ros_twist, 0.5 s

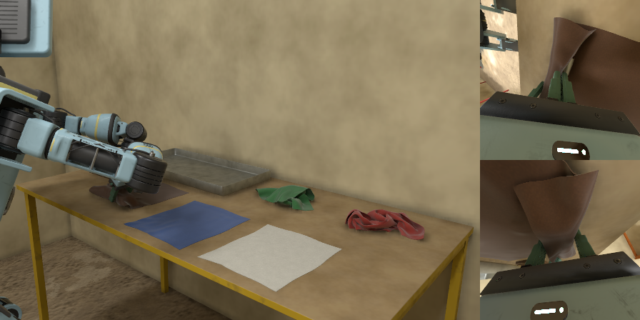R 463 -73 820, 0 57 -82, -100 -1 0, 50. L 490 -6 847, -54 -2 -84, 84 1 -54, 2. Base. Camera -407 -1411 1366, 73 64 -26, 66 -75 1

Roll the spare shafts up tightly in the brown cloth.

right_twist: {linear: {x: 0.000, y: 0.000, z: 0.000}, angular: {x: 0.00, y: 0.00, z: 0.00}}
right_gripper: {position: 0.046}
left_twist: {linear: {x: 0.002, y: 0.001, z: -0.002}, angular: {x: 0.00, y: 0.01, z: 0.00}}
left_gripper: {position: 0.012}
cmd_vel: {linear: {x: 0.000, y: 0.000}, angular: {z: 0.000}}
